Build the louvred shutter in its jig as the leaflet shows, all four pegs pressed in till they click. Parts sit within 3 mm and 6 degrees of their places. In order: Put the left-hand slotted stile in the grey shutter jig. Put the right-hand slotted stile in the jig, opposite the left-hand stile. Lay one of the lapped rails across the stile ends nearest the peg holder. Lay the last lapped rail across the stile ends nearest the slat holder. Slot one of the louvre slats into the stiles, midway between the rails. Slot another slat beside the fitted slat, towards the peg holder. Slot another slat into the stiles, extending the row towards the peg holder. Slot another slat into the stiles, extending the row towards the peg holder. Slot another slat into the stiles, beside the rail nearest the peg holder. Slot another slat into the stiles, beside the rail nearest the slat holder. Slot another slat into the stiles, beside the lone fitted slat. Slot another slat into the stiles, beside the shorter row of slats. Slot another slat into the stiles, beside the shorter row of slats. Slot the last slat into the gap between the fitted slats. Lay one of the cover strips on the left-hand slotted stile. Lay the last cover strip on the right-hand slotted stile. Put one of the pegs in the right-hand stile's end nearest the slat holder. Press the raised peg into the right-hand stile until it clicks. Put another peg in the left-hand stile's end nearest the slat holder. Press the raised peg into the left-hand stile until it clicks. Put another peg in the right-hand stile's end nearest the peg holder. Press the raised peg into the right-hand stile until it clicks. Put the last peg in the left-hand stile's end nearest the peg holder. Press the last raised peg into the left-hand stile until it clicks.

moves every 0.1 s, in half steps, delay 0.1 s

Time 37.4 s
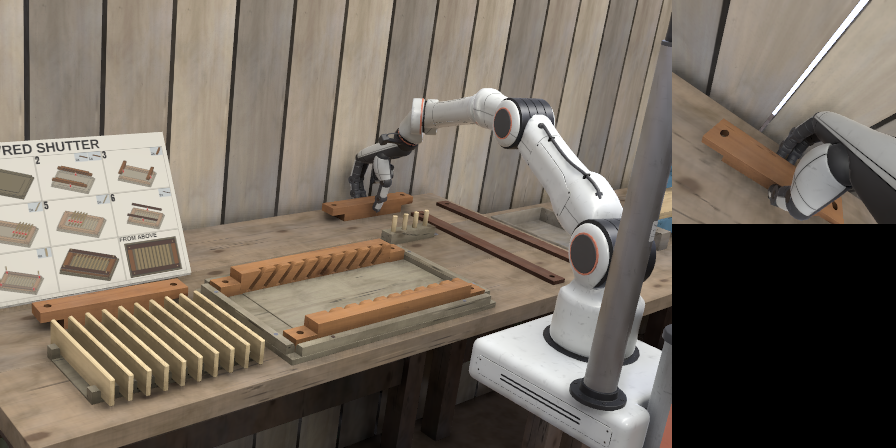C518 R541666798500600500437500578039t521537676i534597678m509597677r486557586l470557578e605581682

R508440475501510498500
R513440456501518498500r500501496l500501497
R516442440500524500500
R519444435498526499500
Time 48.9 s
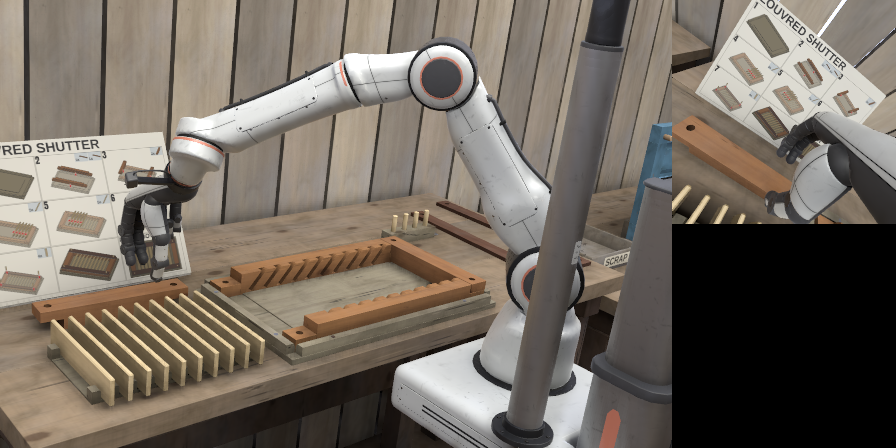C518 R428652621500600500439500579059t521526677i534607678m509607678r486557594l469555584e548545584

B500535500
B500524500
B500511500
hold
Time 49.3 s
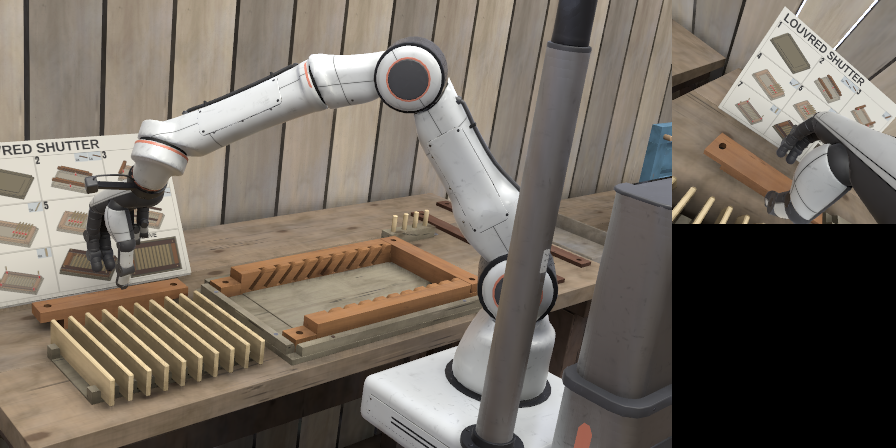C518 R417652612501600500439500579059t521526677i534607678m509607678r486557594l469555584e536545574

hold
hold
hold
hold
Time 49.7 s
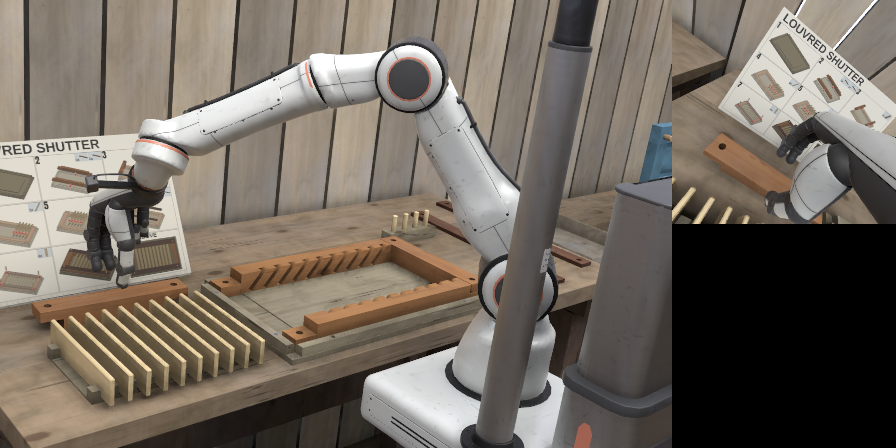C518 R417652612500600500439500579059t521526677i534607678m509607678r486557594l469555584e535545573

hold
hold
R505516504
R505536510
R505546510
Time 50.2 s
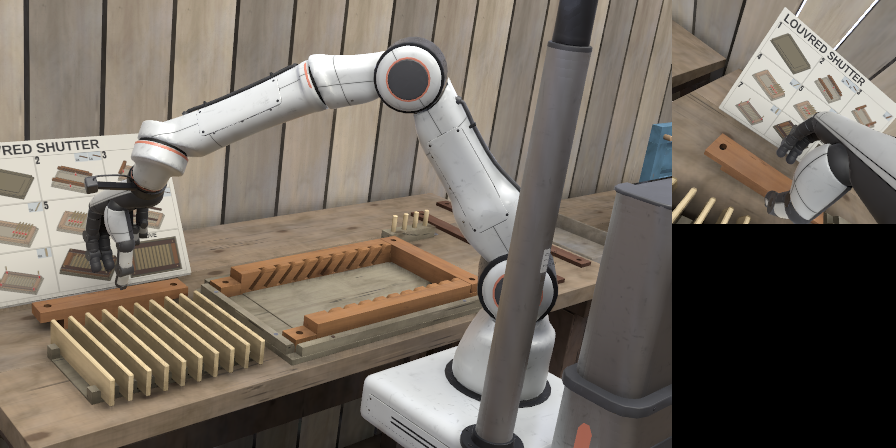C518 R417654612500600500439500579059t521526677i534607678m509607678r486557594l469555584e535546573

R505542507502500501500
R503538503
R503532500
R503518500
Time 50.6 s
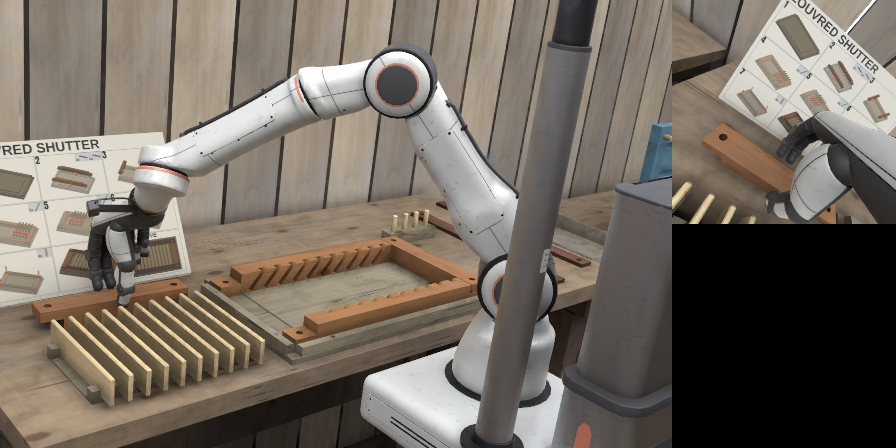C518 R418664614500600500439500579059t521526677i534607678m509607678r486557594l469555584e531548575

hold
hold
Rt500503500i500498500m500498500
Rt500508500i500492500m500492500
Rt500512500i500489500m500488500
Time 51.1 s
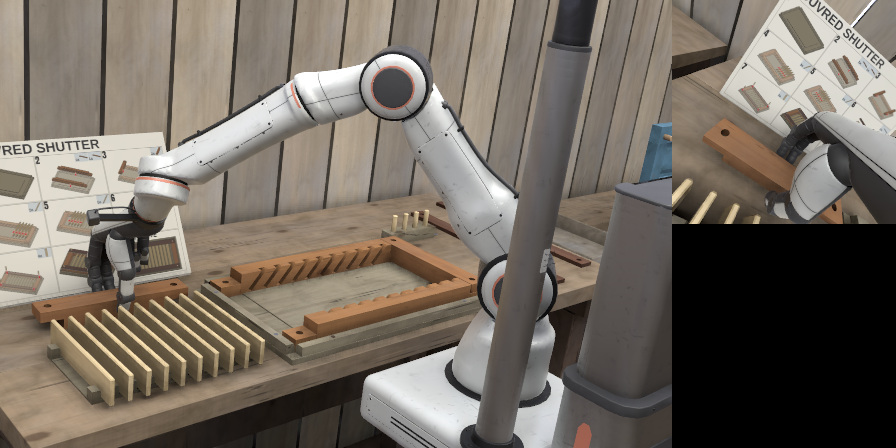C518 R418666614500600500439500579058t521527677i534606678m509606678r486557594l469555584e530549575

Rt500511500i500489500m500488500
Rt500506500m500494500
Rt501512497i499495499m500495498r500500498l501500499
Rt502528491i498489496m499489494r500500496l501501496
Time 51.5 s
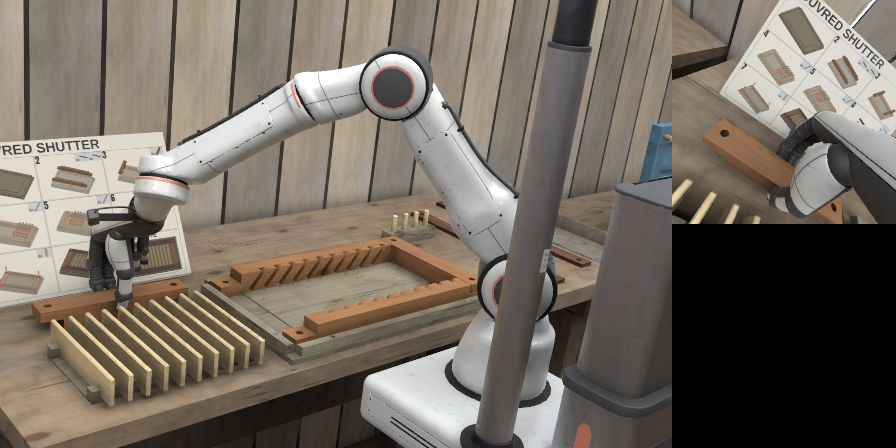C518 R418666614500600500439500579041t521534677i534597678m509597679r486557594l469555584e530549575

Rt504540486i497483494m499483492r500500496
Rt504538487r500500496l501501496
Rt504539487i498479495m500480493r500500496l501501497
R502492501r500501496l501501497
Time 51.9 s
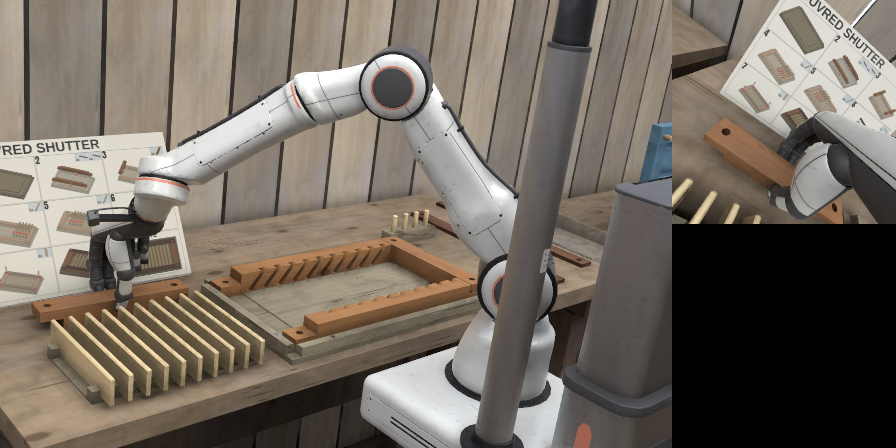C518 R418666614500600500439500579039t522537676i533597678m508597677r486557589l470556580e530549575

R503472500r500501496l500501497
R504450501500502500500
R515430507500512500500i497480494r500501496l500501497
R529422512500520500500
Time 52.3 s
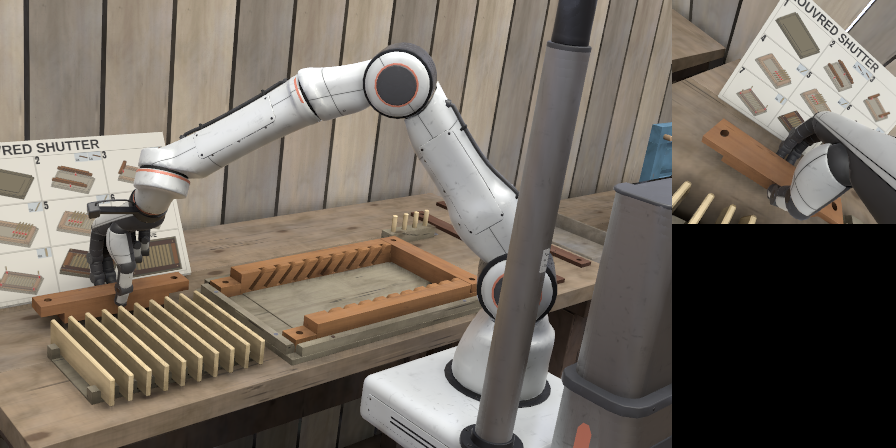C518 R418661614500600500439500580039t522537676i534596678m510597678r486558585l470558576e532548574

R542424512500528500500r500501496l500501497
R551434511500534500500
R555454510500536500500r499502498
R557470507500536497500
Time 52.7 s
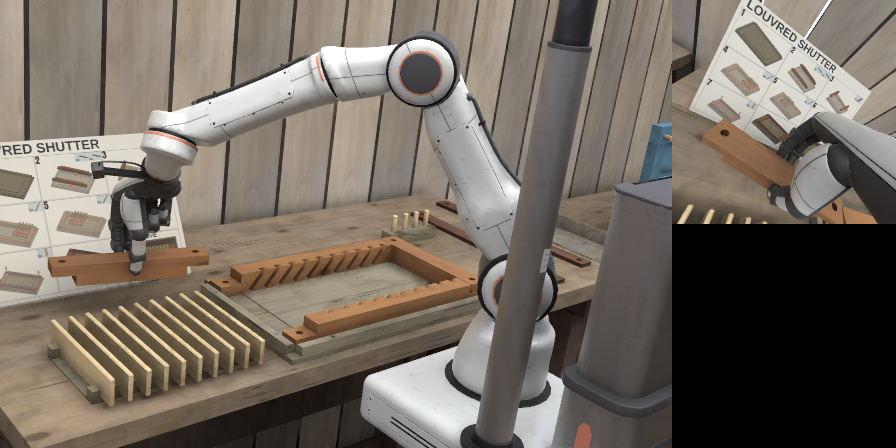C518 R426646617499600500457500590039t522537676i534596678m509597678r486559581l469559573e540542573

R560482504500536497500
R558486502501536498500
R558492502501536498500
R558494502500536497500
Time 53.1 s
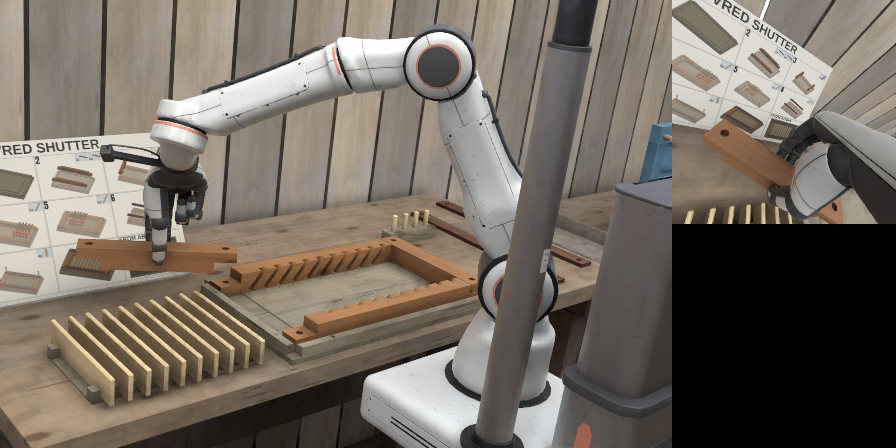C518 R438642618499600500483500598039t522537676i534596678m509597678r486560580l469559573e545539571

R558498502500536497500
R558500502500536497500
R558502502500536497500
R560504504500538497500
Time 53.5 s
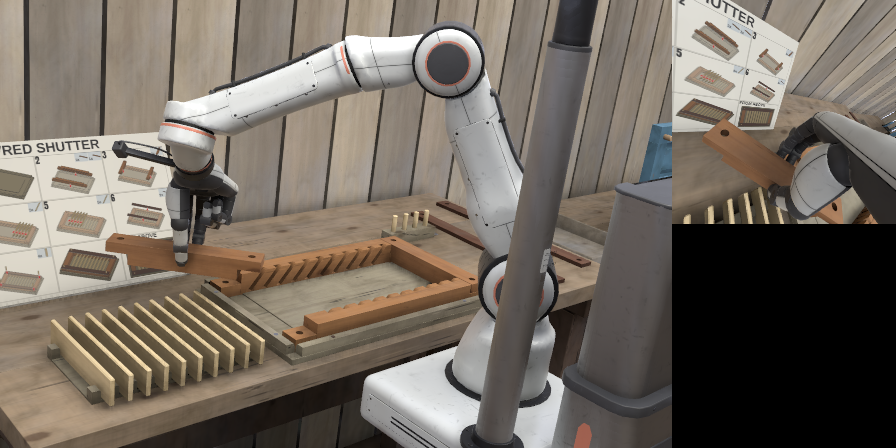C518 R450642618499600500510500600039t522537676i534596678m509597678r486560580l469559573e548538570

R560508504500536497500
R557508504500536497500
R557510504498536499500
R560512504500536500500
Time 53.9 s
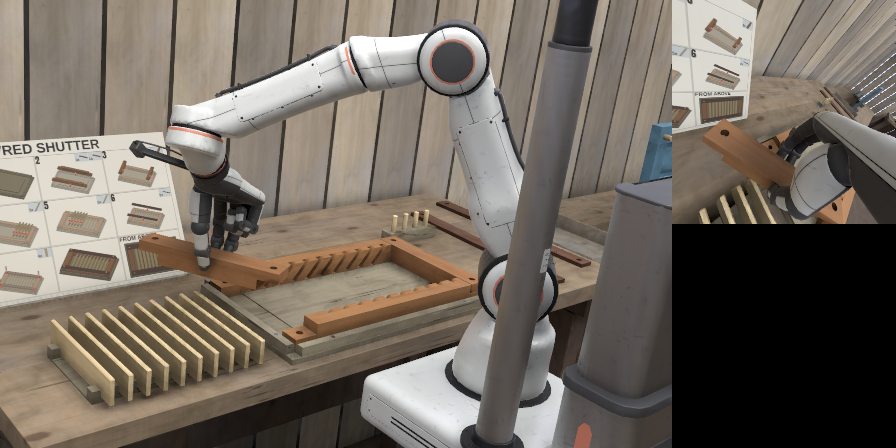C518 R462643619499600500537500593039t522537676i534596678m509597678r486560580l469559573e549537571

R560514504501536498500
R557516504500536497500
R557518504500536497500
R553518503500532497500
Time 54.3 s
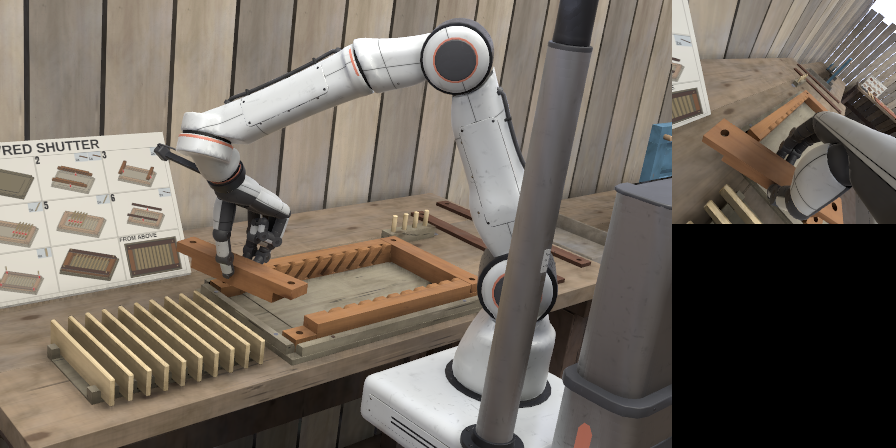C518 R475647620499600500561500579039t522537676i534596678m509597678r486560580l469559573e550537572

R544516501498526499500
R533510502498518499500
R517502501498510499500
R507500501
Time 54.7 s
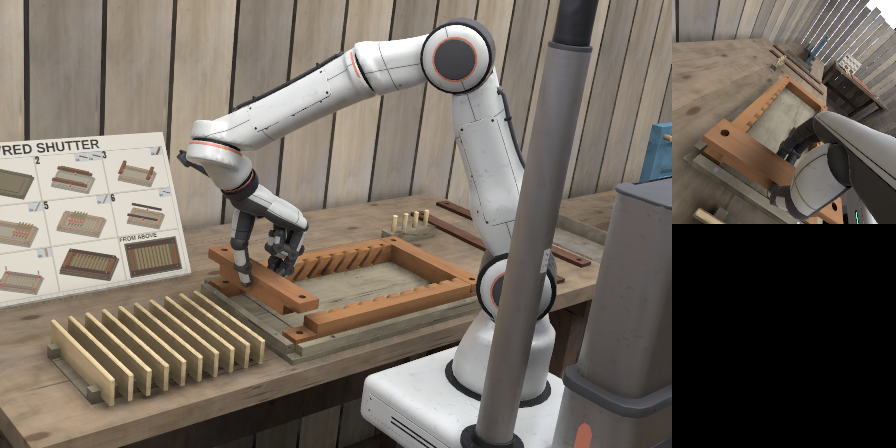C518 R484651620499600500575501566039t522537676i534596678m509597678r486560580l469559573e551536573

R503498500501500498500
hold
hold
R500508500497500500500
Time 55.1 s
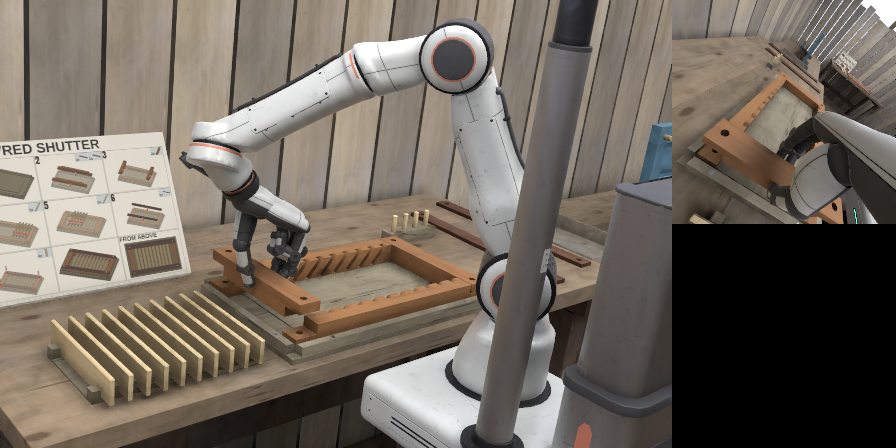C518 R485651620500600500577500564039t522537676i534596678m509597678r486560580l469559573e550537573

R498520499496498499500
R499524502
R500520500498500499500
R502514501
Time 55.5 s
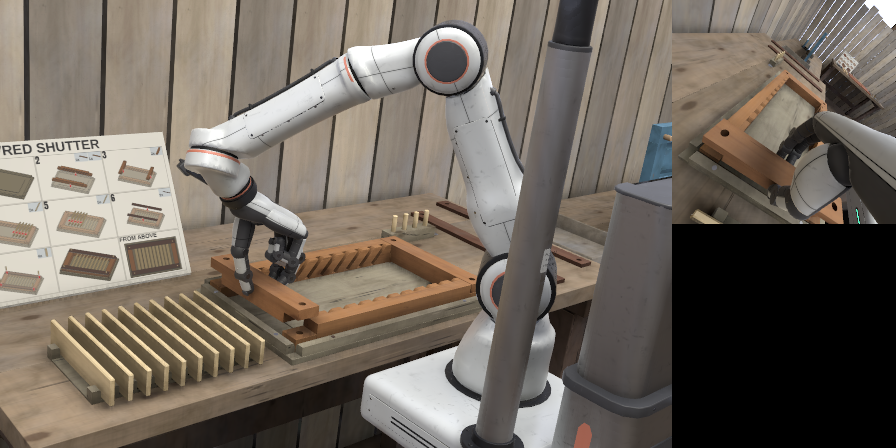C518 R484655620501600498576500565039t522537676i534596678m509597678r486560580l469559573e548538574

R500506503
R503506503503500503500
R506510500505500504500
R506518500503500505500
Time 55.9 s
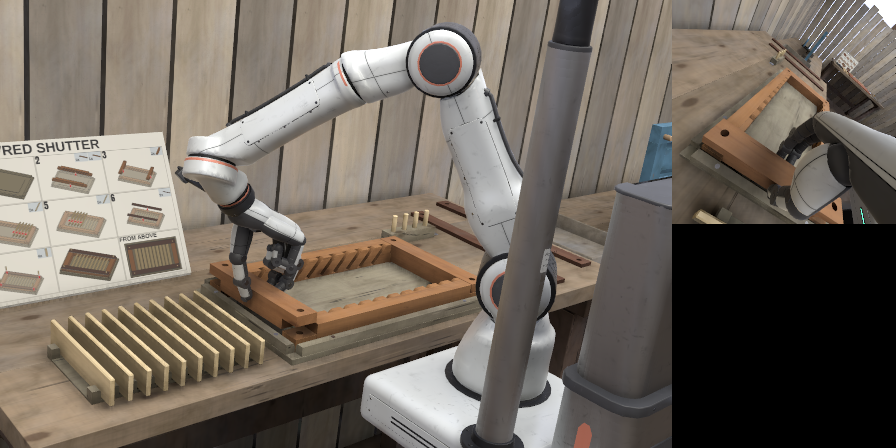C518 R484658620501600499576500565039t522537676i534596678m509597678r486560580l469559573e546539574

R504520498
R504512498
hold
hold
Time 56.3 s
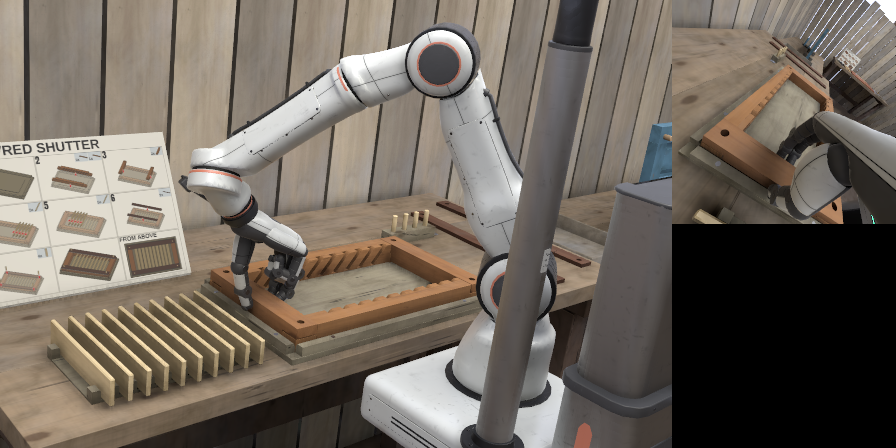C518 R484662620499600500576501565039t522537676i534597678m509597678r486560580l469559573e546539574

R502498501t503530491i498485496m499485495r500501499
Rt501510498i500495499m499495499
Rt500499500i500501500m500501500r500499500
Rt500499500i500501500r500499500
